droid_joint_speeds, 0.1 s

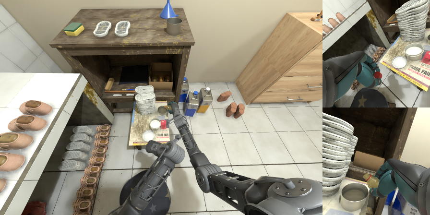R joints 10 -6 18 66 -33 -2 46, 643 -329 363, 62 6 -79, 70 -49 51, 32, tips 17 23 125, 20 71 126, 4 70 125, -12 67 121. L joints 17 -4 -65 97 -24 -115 93, 369 -68 480, -1 0 -100, -78 -63 1, 15, tips 15 -32 124, 24 -63 125, 7 -61 124, -10 -43 56. Torso joints 26. Base. Camera 221 -32 1176, 47 -25 -85, -46 -89 0

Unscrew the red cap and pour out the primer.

[0.00, -0.01, 0.00, 0.00, 0.00, 0.00, 0.00, 0.82, 0.000, 0.000, 0.000, 0.000, 0.000, 0.000, 0.000, 0.000, 0.000, 0.000, 0.000, 0.000, 0.00, 0.01, 0.00, 0.01, 0.00, 0.00, 0.00, 1.00, 0.000, 0.000, -0.010, 0.000, 0.000, 0.000, 0.000, 0.000, 0.000, 0.000, 0.000, 0.000, 0.000, 0.000, 0.000, 0.00]
